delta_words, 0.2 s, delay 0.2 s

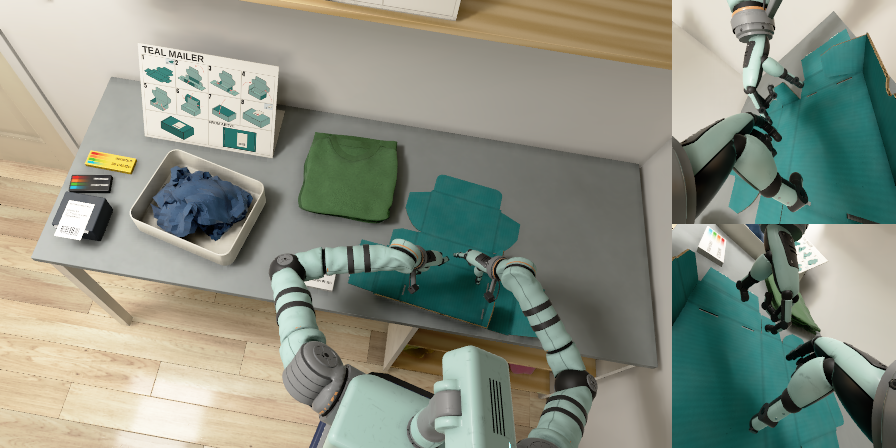R 441 1412 545, -5 100 6, -60 -8 80, 59, tips 13 -9 104, 13 88 104, 5 37 63. L 333 1414 542, 6 100 3, -92 7 -39, 33, tips 13 -8 92, 13 -71 95, 5 -37 62. Base. Camera 1496, 5 90 43, 100 -5 0

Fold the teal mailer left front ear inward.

R left 17 down 62 near 6 tipnear 4 cw 2 tipright 3 open 2t499498500i500501500m501500499 L left 87 near 34 tipaway 2 ccw 4 tipright 5 close 1t500500498i500502497m500500500 B500500500
